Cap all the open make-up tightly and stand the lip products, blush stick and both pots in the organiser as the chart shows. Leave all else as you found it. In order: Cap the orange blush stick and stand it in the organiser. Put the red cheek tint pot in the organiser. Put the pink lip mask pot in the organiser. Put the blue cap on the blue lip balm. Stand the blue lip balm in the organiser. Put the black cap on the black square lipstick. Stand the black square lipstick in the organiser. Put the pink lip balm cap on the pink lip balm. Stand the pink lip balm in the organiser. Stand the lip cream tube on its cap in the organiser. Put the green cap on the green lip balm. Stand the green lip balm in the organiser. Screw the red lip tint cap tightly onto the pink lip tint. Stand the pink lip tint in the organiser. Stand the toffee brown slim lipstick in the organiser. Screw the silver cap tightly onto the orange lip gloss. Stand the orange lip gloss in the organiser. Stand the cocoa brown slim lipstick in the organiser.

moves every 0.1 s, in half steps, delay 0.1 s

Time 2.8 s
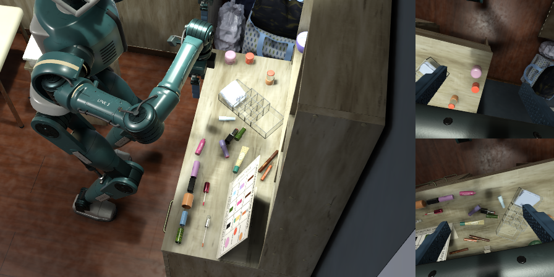C558 R497858525500600500519500598110e463814460 L504867605500600499520500598110e475823674

hold
hold
R498494470506542499460
R498490437511582496460
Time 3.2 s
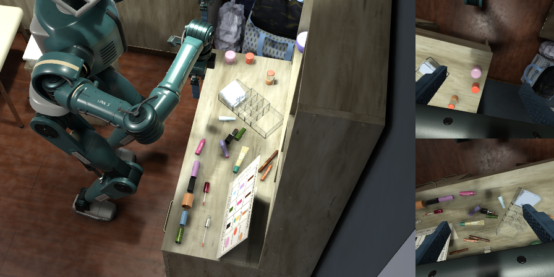C558 R497858525500600500522500598110e461815458 L504867605500600499520500598110e475823674

R495494422516598497460
R495502422516600499460e432508434
R497508423517600503460e431512440
R497510421517600505500e430518444
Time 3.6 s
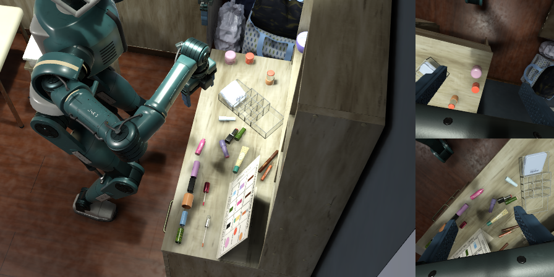C558 R497858508505599510582490557077e447817443 L504867605500600499520501598110e475823674

R495516423520598508500e432518452
R495518423520598510500
R496522425521596512500
R497528433521590512500
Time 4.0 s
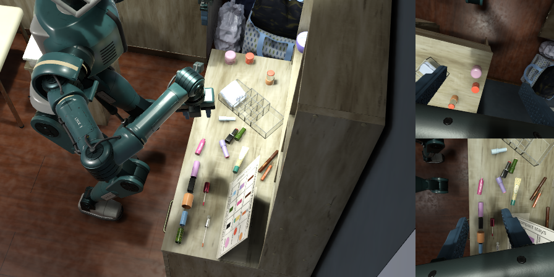C558 R496860494509598518600492495051e435820435 L504867605500600499520501598110e475823674

R498520460514556508500
R499506486
R500500500500502500500
hold
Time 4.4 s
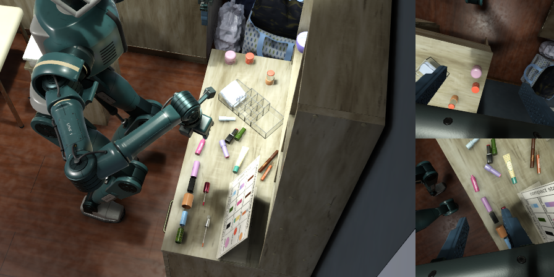C558 R495864485512596523588500453051e427824431 L504867605500600499520501598110e475823674

hold
hold
L502500498
L507502495497502496500
L515502491495502493500
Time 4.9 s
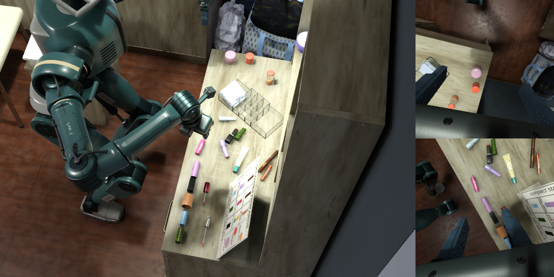C558 R495864485512597523588500453051e427824431 L504867605501600499520501598110e475823674

L522502488492502489500
L531502482489504486500
L540502476486508480500
L547500470485508476500e500500500
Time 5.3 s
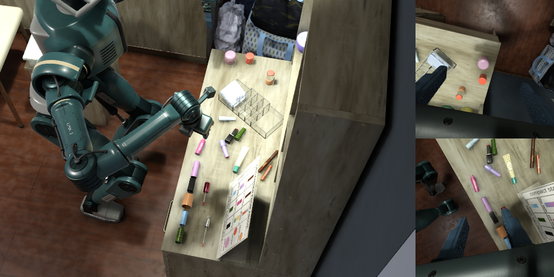C558 R495864485512597523588500453051e427824431 L511867601512599491524506597110e475824674

L555496467484510472500
L562490463481514467500
L566484463481516463500
L570478460480518459500
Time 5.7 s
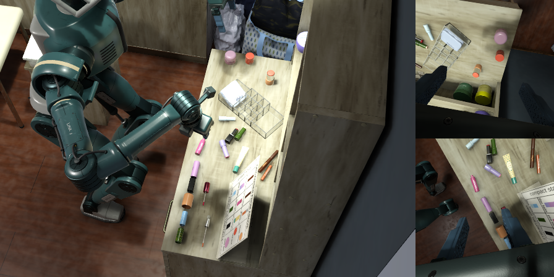C558 R495864485512597523588500453051e427824431 L522866594529593478533512594110e475825674

L571468456481520455500e498502502
L571460456482524451500
L568450454481528447500
L562444453483530442500
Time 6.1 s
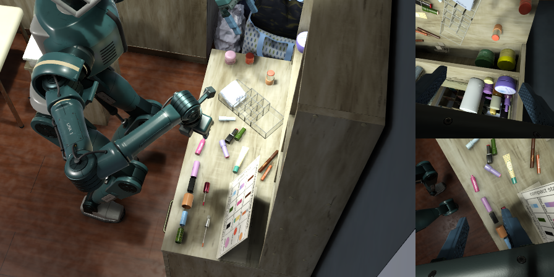C558 R495864485512597523588500453051e427824431 L539857583555571457555508583110e476827674

L552434453486532438500
L537426452489536433500e498506500
L523424453492538430500
L507424452494540430500
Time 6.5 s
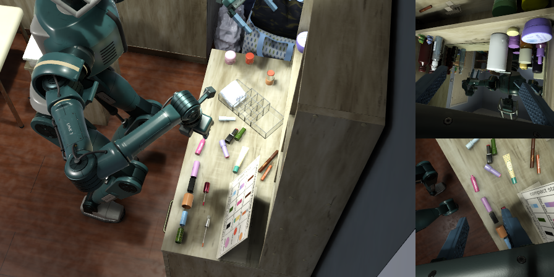C558 R495864485512597523588500453051e427825431 L548842573568536436573483567110e475829674

L491428453496542429500
L471434455500544427500
R500500500 L453444458501544424500
L435456462503546424500
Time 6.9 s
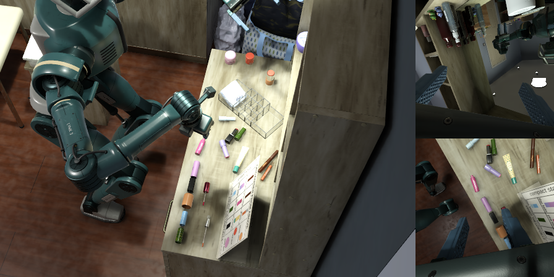C558 R495864485512597523588500453051e427825431 L542828563553502416570443543110e475832674

L420470467507550423500e500506500
L407482471512552418500e500506502
L398500479518552413500e500502500
L398512487523550410500e502500500
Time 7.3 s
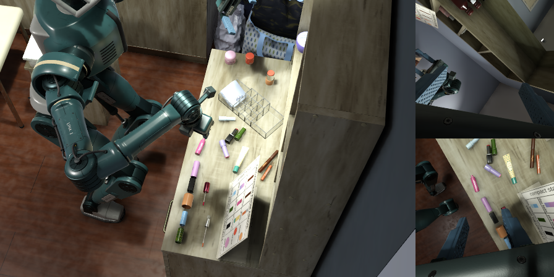C558 R495864485512597523588500453051e427824431 L523824557515489402533407516110e475833675

L408526498525546411500
L423542505528542415500
L438556514533540420500
L454564525536540426500e502488498
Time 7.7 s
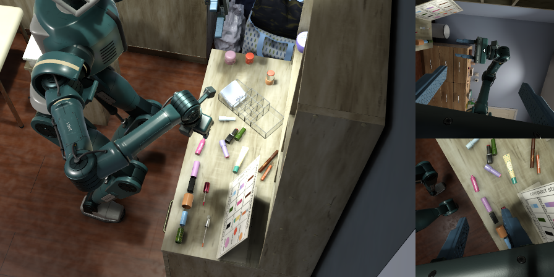C558 R495864485512597523588500453051e427824431 L506832558482512402471405494110e475831675

L470570534537538430500e504498497
L484572542538536435500
L495570550539532441500
L509568557541530447500
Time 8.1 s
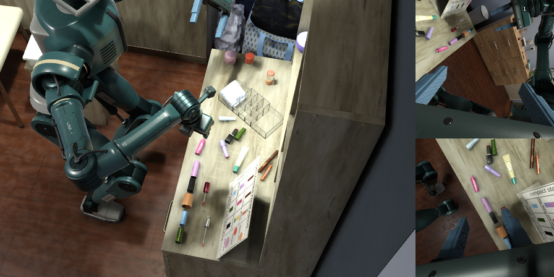C558 R495864485512597523588500453051e427824431 L502848567473550417426434484110e475830675

L520562561541526451500e502496498
L526552562540524455500
L531542563539520462500
L532532561536516466500
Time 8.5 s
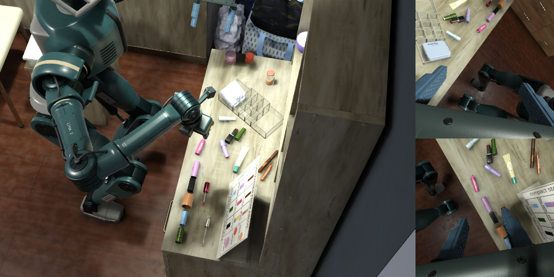C558 R495864485512597523588500453051e427824431 L507859580483579441407468484110e475828674

L532526559535514471500
L531520555532512475500
L530512547529508480500e504500497
L525508542523506483500
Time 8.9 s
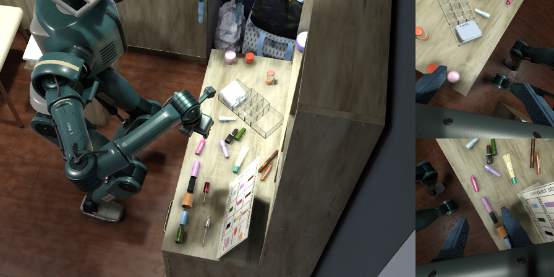C558 R495864485512597523588500453051e427824431 L513864591494591460401488488110e475827674

L519506535520506486500
L516502528516504489500
L512502518511502494500
L506500511506500497500
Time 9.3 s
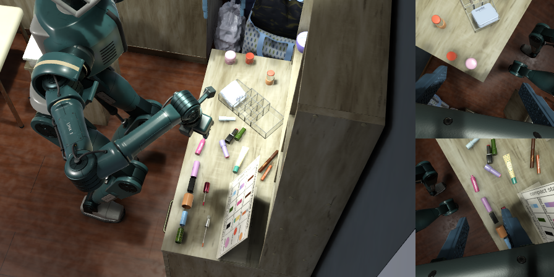C558 R495864485512597523588500453051e427824431 L517865598502596473400499490110e475827674

hold
hold
hold
B501498500
B502494500
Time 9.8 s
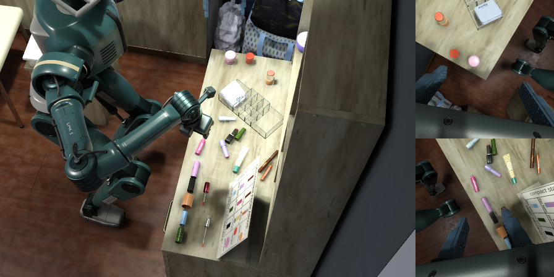C558 R495864485512597523588500453051e427824431 L518865599503597474401500490110e475826674

B505488500
B508481500
B510475500
B512470500
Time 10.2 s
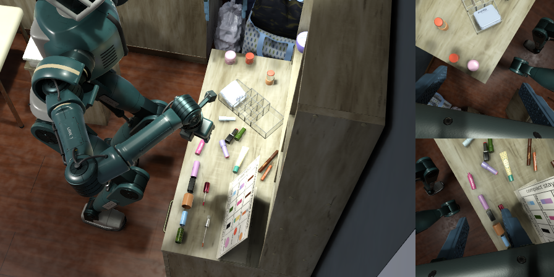C558 R496864480512597523588500453051e428824426 L519865594503596474401500490110e476826669

L500500500 B513467500
B514466500
B514466500
B514467500
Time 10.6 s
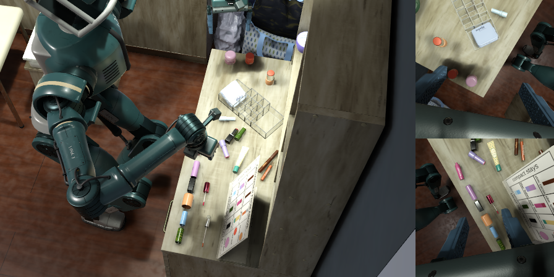C558 R500864463512597523588500453051e431824408 L522865577503597474401500490110e480826651

B513469500
B511473501
B509478501
B506484500
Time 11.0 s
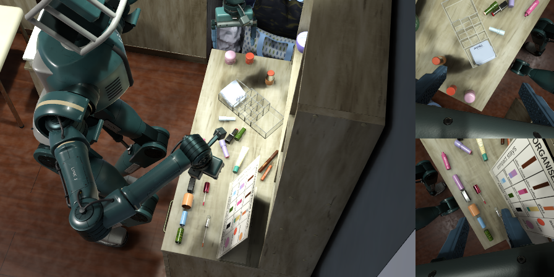C558 R502864449512596523589500453051e434824395 L525865564503597474401500490110e482826638

B504491500
hold
hold
hold
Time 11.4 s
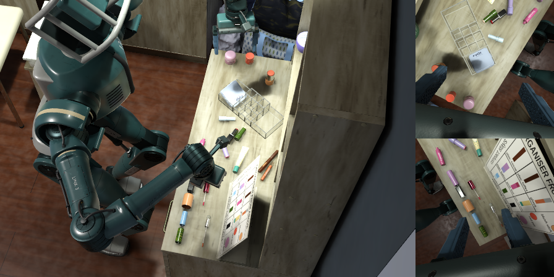C558 R503864446512596523589500453051e435824392 L526865560503597474401500490110e483826635

hold
hold
hold
L483514452494504501460
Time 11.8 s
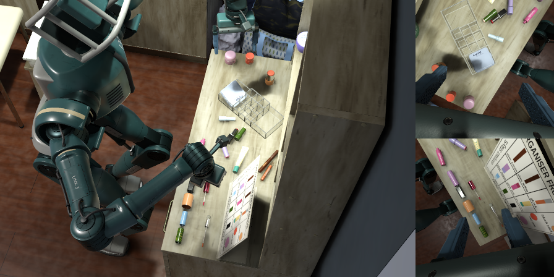C558 R503864446512597523589500453051e435824393 L526865561503597474401500490110e483826636

L467528404488508502460
L460540386484510503460
L460546388484510501460
L460548390484510501460e543516449
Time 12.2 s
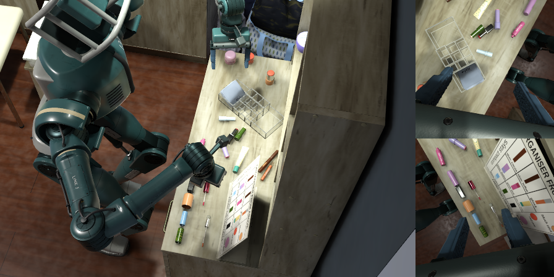C558 R503864446512597523589500453051e435824393 L520870544500595467400498495089e489828630

L460550390484510501467e542514445
L460552390484510501500e542522441
L460552390484508501500
L461552392482508501500
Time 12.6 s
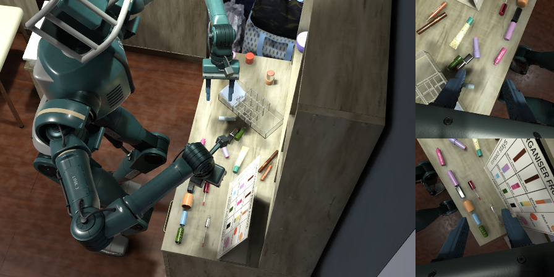C558 R503864446512597523589500453051e435825393 L510882518495590456400497503048e500834614

L460552390482508501500
L461552392484508501500
L461554392484508499500
L461554393482510499500
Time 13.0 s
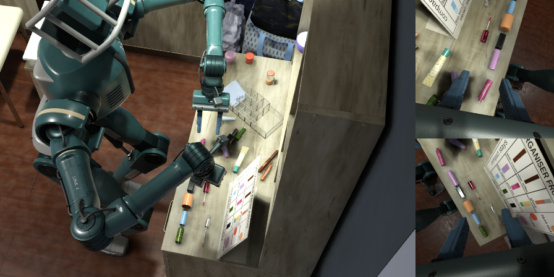C558 R503864446512597523589500453051e435825393 L502893495491584446401496510047e506843597

L461556393482510499500
L463556393484508499500e500552414
L461556395484508499500e493548412
L466552407485506499500
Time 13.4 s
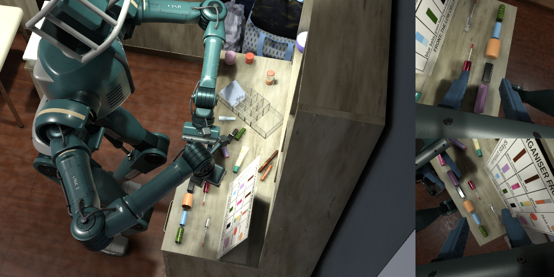C558 R503864446512597523589500453051e435824393 L494904475488578438401497517047e507852583

L473550422485504499500
L481536445489504498500
L490522467494502499500
L497510484
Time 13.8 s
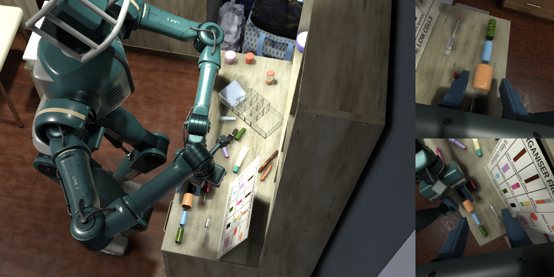C558 R503864446512597523589500453051e435824393 L488914457485571432402500521047e504862568

hold
hold
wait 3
L502502502
L502512502500498498500
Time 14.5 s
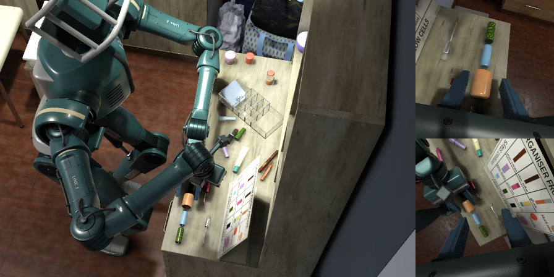C558 R503864446512597523589500453051e435824393 L488915456485571431402500521047e503863567

L500522500
L500528500500500500500
L500528500
L498528500
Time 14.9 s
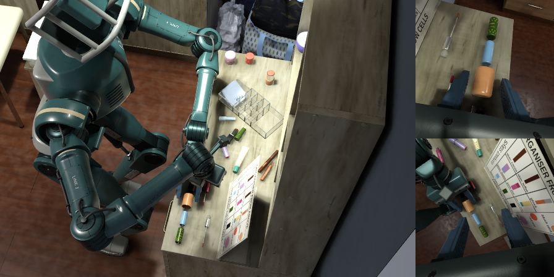C558 R503864446512597523589500453051e435824393 L488919456486571431402500520047e503865567

L498526500
L498516500
hold
hold
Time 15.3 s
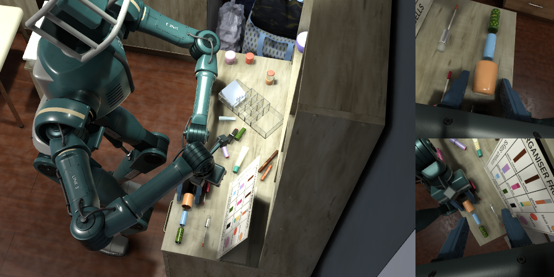C558 R503864446512597523589500453051e435824393 L488922456486570430402500520046e501867567

L500502500
L500496500502500500472
L500494500
hold
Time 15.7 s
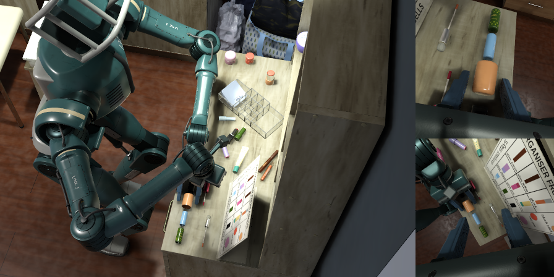C558 R503864446512597523589500453051e435824393 L488922456485571431402500520041e502867567

hold
hold
hold
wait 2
L511470514500504492500
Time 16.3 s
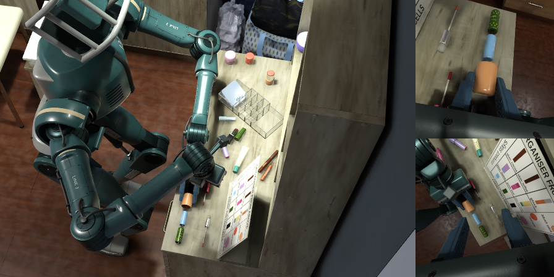C558 R503864446512597523589500453051e435824393 L488922456486571431402500520030e502867567

L523442532501508482500
L543446563501516465500
L558466591503524453500e521440579
L567478605506528448500e515436589
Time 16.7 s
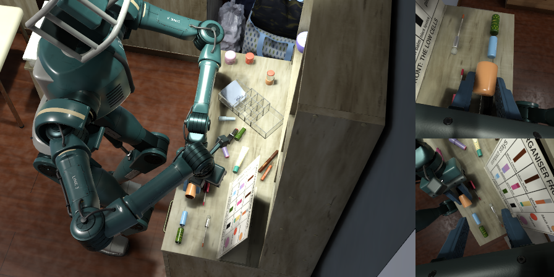C558 R503864446512596523589500453051e435824393 L495912466494573432406519529030e506856579

L568482607508528447500e507436586
L568484607512530447500
L568486607514530448500
L568486609517530450500
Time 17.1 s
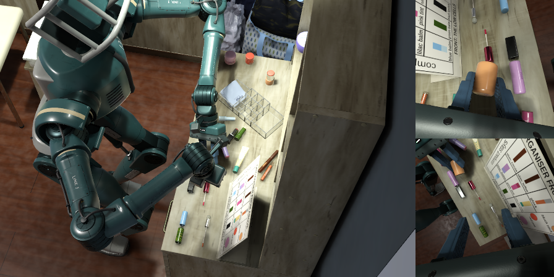C558 R503864446512596523589500453051e435824393 L509908489510577437429550549030e506843598

L568486609519530451500
Re500500500 L568486609521530451500e473446572
L568488609523530451500e468448567
L568488609525530452500
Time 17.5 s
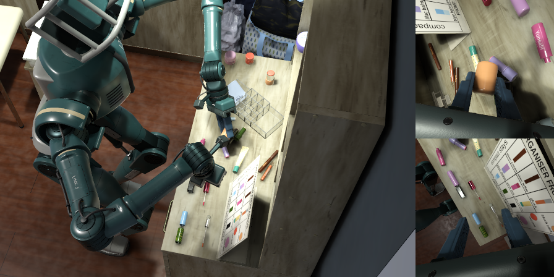C558 R503864446512596523589500453051e435824393 L524905513526578444464562569030e500832614

L568488609528528456500
L568488609530528455500e458480557
L568488609532530457500e451498564
L566488609535530459500e449512563
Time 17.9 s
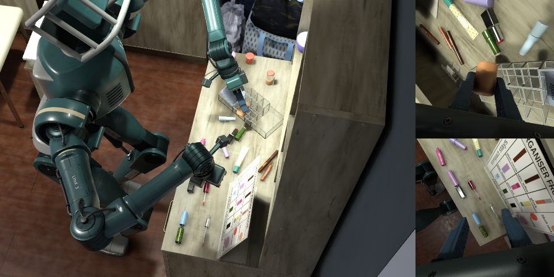C558 R503864446512597523589500453051e435824392 L536903533540577451496555584030e493827624

L566488611535528461500e451510552
L566492609537528460500e454514546
L565492606537526462500e460512536
L554500591535522469500e472508524
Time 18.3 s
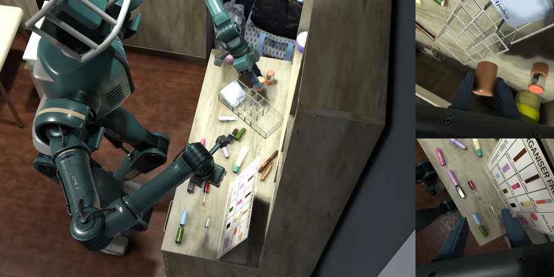C558 R503865446512597523589500453051e435824393 L551900557554574461528528592030e483830636

L540510570528518478500e484516513
L527512544520510486500
L515508526511506492500
L506502511
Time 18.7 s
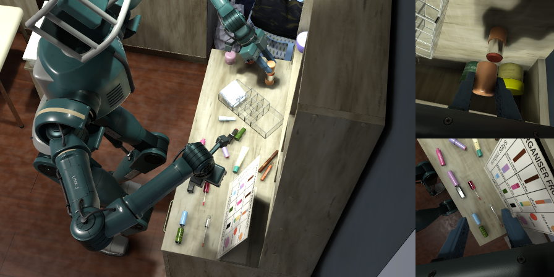C558 R503864446512597523589500453051e435824393 L561902573563571469543501590030e478832640

L503500504502500498500
hold
hold
hold
